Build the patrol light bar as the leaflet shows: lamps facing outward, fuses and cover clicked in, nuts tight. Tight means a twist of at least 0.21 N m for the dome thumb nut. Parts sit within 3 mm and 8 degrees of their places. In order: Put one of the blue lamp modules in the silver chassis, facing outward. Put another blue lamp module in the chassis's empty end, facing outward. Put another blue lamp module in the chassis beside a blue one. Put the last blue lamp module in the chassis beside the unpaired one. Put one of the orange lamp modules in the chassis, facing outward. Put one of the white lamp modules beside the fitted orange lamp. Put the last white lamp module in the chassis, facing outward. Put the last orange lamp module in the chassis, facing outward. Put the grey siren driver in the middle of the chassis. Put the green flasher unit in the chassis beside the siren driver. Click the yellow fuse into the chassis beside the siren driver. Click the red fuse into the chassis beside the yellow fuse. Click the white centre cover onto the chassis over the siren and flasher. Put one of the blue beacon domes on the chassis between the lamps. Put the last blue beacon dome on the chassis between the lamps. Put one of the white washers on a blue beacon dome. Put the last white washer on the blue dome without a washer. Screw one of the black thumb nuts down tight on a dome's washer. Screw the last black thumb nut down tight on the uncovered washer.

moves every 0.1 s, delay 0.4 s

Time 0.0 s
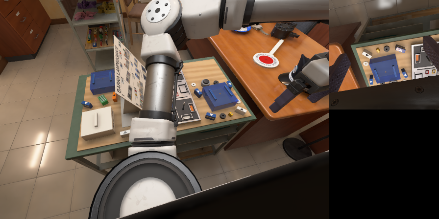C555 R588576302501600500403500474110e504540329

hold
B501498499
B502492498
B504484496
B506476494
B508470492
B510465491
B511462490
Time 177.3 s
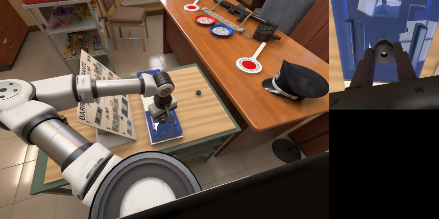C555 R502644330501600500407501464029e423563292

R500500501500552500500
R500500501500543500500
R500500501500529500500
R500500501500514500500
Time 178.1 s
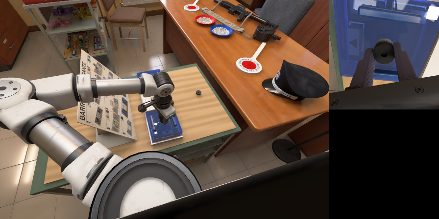C555 R502644330500600500445500584029e423563292

hold
hold
hold
hold
R500500499500497500500
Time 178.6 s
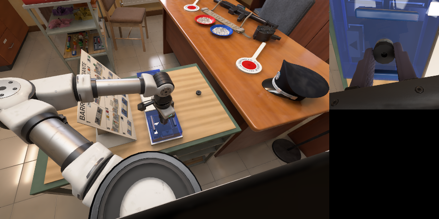C555 R502644330500600500447500585033e423563292

R500500499500483500500
R500500500500468500500
R500500500500455500500e500503500
R500500500500447500500
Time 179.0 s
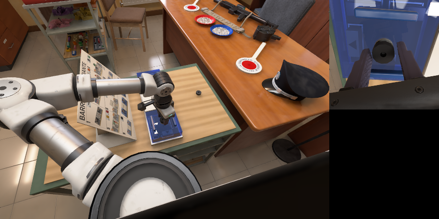C555 R502644330500600500446500584039e423563292

R500500500500443500500
R500500500500442500500
R500500500500442500500e500503500
R500500500500442500500
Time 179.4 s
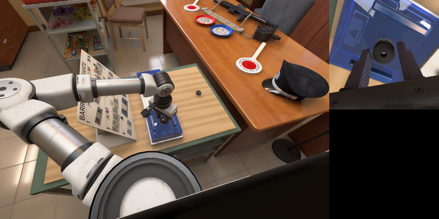C555 R502644330500600500408500540039e423563292

R500500500500442500500
R500500500500442500500
R500500500500443500500e498504499
R500500500500443500500
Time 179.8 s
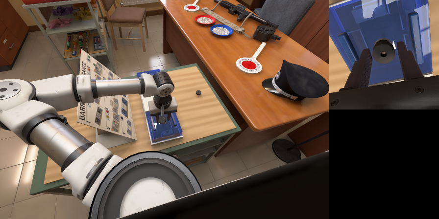C555 R502644330500600500409500459039e423564292

R500500500500442500500
R500500500500442500500
R500500500501442500500
R500500500501443500500
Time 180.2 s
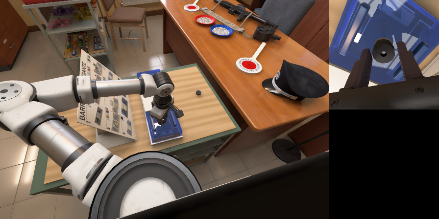C555 R502644330500600500468500405039e422565292

R500500500500443500500
R500500500500442500500e501506501
R500500500500442500500
R500500500500442500500
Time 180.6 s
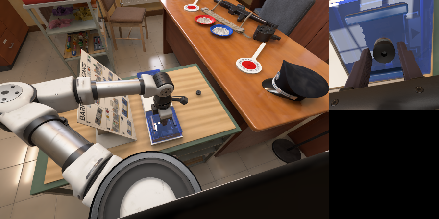C555 R502644330500600501540500408039e422566292

R500500500500442500500
R500500500500443500500
R500500500500443500500
R500500500500442500500
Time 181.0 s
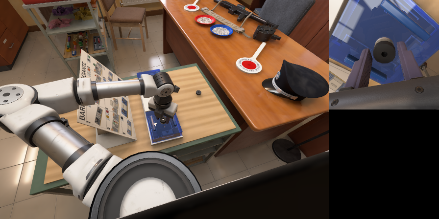C555 R502644330500600500597500477039e422567292

R500501500500442500500
R500500500500444500500e500506500
R500500500500452500500
R500500500500463500461
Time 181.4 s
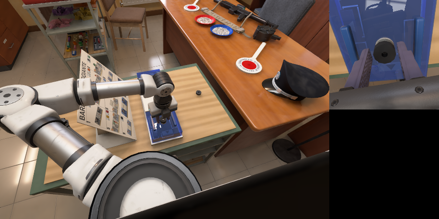C555 R502644330500600500583500556039e422568292

R500500500500479500500
hold
R500500500500499500500
hold
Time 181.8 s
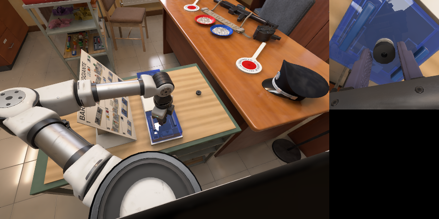C555 R502644330500600500529500596039e422570292

hold
R500500500500503500500
R500500500500516500500
R500500500500532500500
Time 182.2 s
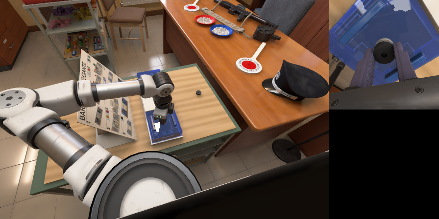C555 R502644330500600500522500598029e421570292

R500500500500546500500
R500500500500553500500
R500500500500557500500
R500501500500558500500
R500501500500558500500e500500500
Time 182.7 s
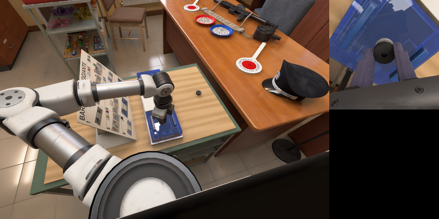C555 R502644330500600500550500586029e422569292

R500501500500557500500
R500501500500557500500
R500501499500558500500
R499501500500558500500
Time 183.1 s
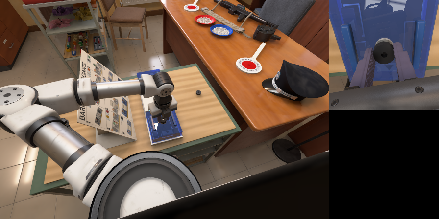C555 R502644330500600500597500523029e422567292

R499501500500558500500
R499501500500558500500
R499501500500558500500e499500499
R499501500500558500500
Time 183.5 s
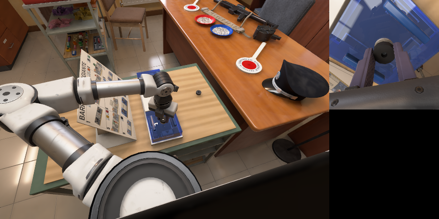C555 R502644330500600500583500444029e422566292

R499501500500557500500
R499501500500557500500
R499501500500558500500
R499501500500558500500e499500499
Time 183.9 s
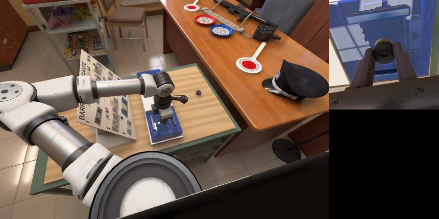C555 R502644330501600500514500401029e422565292

R499501501500558501500
R499501501500557501500
R499501501500557500500
R499501501500558500500
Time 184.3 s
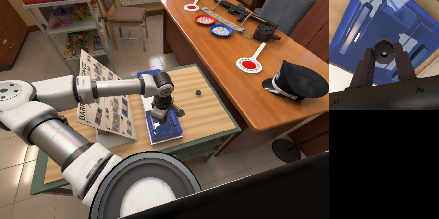C555 R502644330501600500437501422029e422564292

R499501501500558500500
R499501501500558500500e500500500
R500501501500556500500
R500501501500548500500
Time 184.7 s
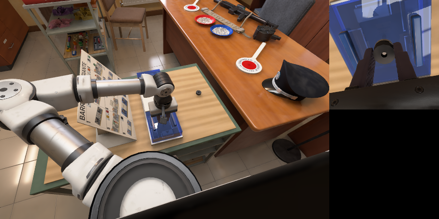C555 R502644330501600500401501483029e423563292

R500501501500537500500
R500501501500521500500
hold
hold
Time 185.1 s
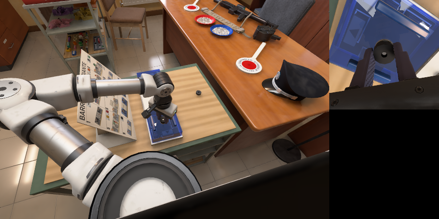C555 R502644330501600500426500568029e423563293

R500501501501500500500
hold
hold
R500501501500500500510
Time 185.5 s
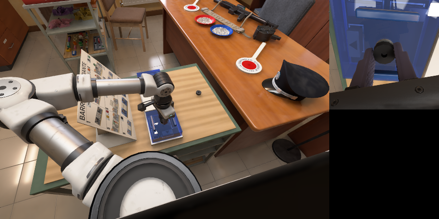C555 R502644330500600500446500584029e423562293

hold
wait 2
R500500500500496500500
R500499500501483500500
R500499500501468500500
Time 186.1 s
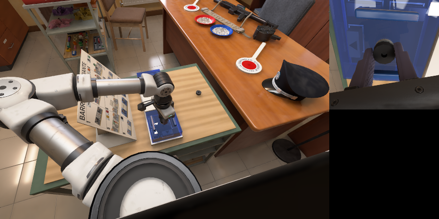C555 R502645330500600500447500585037e423562293

R500500500500455500500e498504499
R500500500500447500500
R500500500500443500500
R500500500500442500500
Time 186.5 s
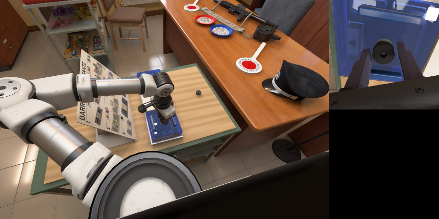C555 R502644330500600501429500570039e423562292

R500500500500442500500
R500500500500442500500
R501500500500442500500
R501500500500443500500e499504500
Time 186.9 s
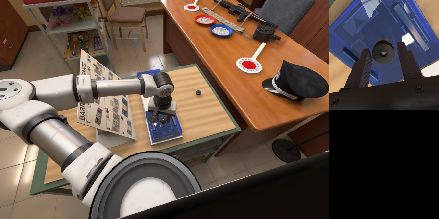C555 R502645330500600500400500499039e423564292

R500500500500443500500
R500500500500442499500
R500500500500442500500
R500500500500442500500
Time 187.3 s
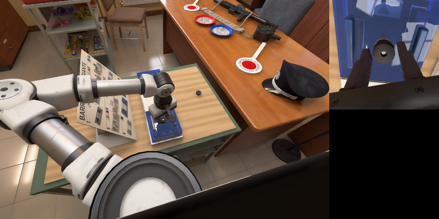C555 R502644330500600500433500426039e423564293

R500500500501442500500e500505500
R500500500501443500500
R500500500500443500500
R500501500500442500500
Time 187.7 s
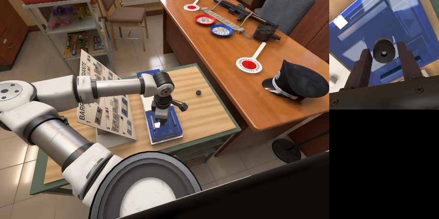C555 R502644330500600500510500400039e423565292

R500500500500442500500
R500500500500442500500
R500500500500442500500
R500500500500443500500
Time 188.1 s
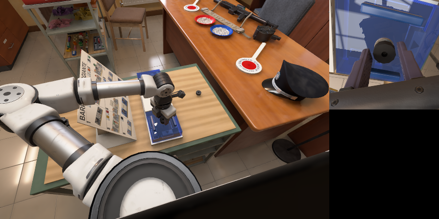C555 R502645330500600500580500440039e422567292

R500500500500443500500e499507499
R500500500500442500500
R500500500500442500500
R500500500500444500500
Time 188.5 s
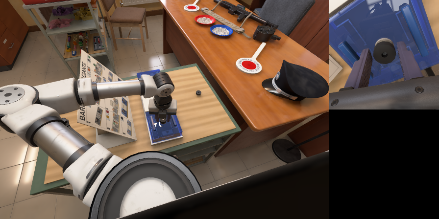C555 R502645330500600500598500518039e422568292

R500500500500452500500
R500500500500463500461
R500500500500479500500
hold
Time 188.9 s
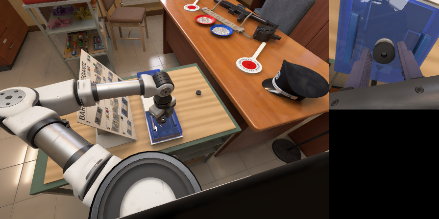C555 R502644330501600500554500584039e422569292

hold
hold
hold
R500500500500503500500
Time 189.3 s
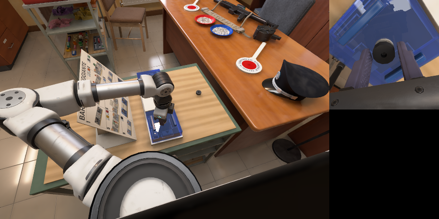C555 R502644330501600500522500598036e421570292

R500500500500516500500
R500500500500532500500
R500500500500545500500
R500500500500553500500
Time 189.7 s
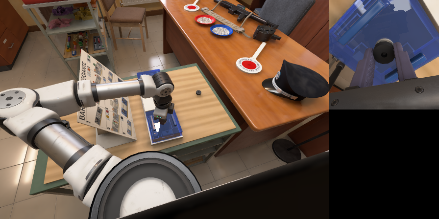C555 R502644330501600500523500597029e421570292

R500500500500557500500
R500500500500558500500
R500500500500558500500e501500501
R500500500500558500500
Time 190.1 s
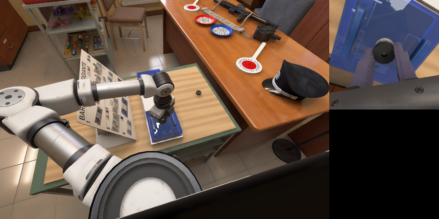C555 R502644330501600500573500568029e422568292

R500500500500557500500
R500500500500557500500
R500500500500558500500
R499500500500558500500
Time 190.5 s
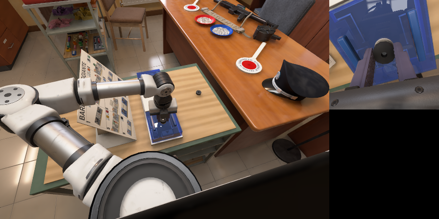C555 R502645330500600500600500492029e422568292

R499500500500558500500
R499500500500558500500
R499500500500558500500e499500499
R499500500500557500500
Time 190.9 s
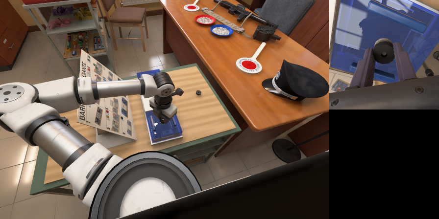C555 R502645330500600500570500428029e422566292

R499500500500557500500
R499501500500558500500
R499501500500558500500
R499501500500558500500e501500500
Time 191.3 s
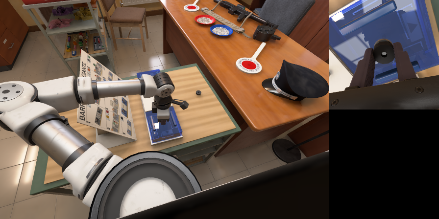C555 R502645330500600500484500401029e422566292

R499501500500557500500
R499501501500557500500
R499501501500558500500
R499501501500558501500
